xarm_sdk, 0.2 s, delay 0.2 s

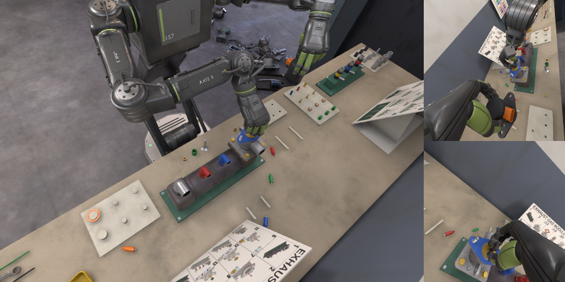R 521 11 214, 0 0 -100, 100 0 0, 7, tips 15 34 124, 24 58 125, 6 55 125, -10 40 66, -22 40 59. L 462 226 334, 0 1 -100, -71 70 0, 45, tips 16 -15 124, 24 -75 125, 7 -75 125, -10 -43 56, -22 -42 51. Base. Camera 769 -378 821, -40 35 -85, 58 81 6
right.set_servo_cartesian([520.5, 10.7, 214.2, -179.7, 0.1, 90.2])
right.set_gripper_position(65)
right.move_thumb(15.2, 34.3, 123.9)
right.move_index(23.7, 57.9, 125.2)
right.move_middle(6.1, 55.4, 125.5)
right.move_ring(-9.9, 40.0, 66.0)
right.move_little(-21.7, 39.5, 59.3)
left.set_servo_cartesian([461.9, 225.6, 333.5, 179.9, 0.3, -134.6])
left.set_gripper_position(395)
left.move_thumb(15.7, -15.5, 124.4)
left.move_index(24.1, -74.8, 125.0)
left.move_middle(6.7, -75.2, 124.9)
left.move_ring(-10.0, -43.2, 55.8)
left.move_little(-21.7, -41.6, 50.7)
base.move(0.0, 0.0, 0.0)

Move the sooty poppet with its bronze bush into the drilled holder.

right.set_servo_cartesian([520.3, 10.7, 214.3, -179.7, 0.1, 90.2])
right.set_gripper_position(0)
right.move_thumb(15.3, 39.4, 124.0)
right.move_index(23.7, 51.6, 125.3)
right.move_ring(-10.0, 40.0, 65.7)
right.move_little(-21.3, 38.8, 59.5)
left.set_servo_cartesian([461.8, 225.4, 334.9, 179.9, 0.3, -134.6])
left.set_gripper_position(267)
left.move_thumb(17.9, -42.5, 118.3)
left.move_index(22.5, -61.5, 122.2)
left.move_middle(6.2, -61.7, 120.9)
left.move_ring(-10.1, -43.4, 55.6)
left.move_little(-21.3, -41.6, 50.6)
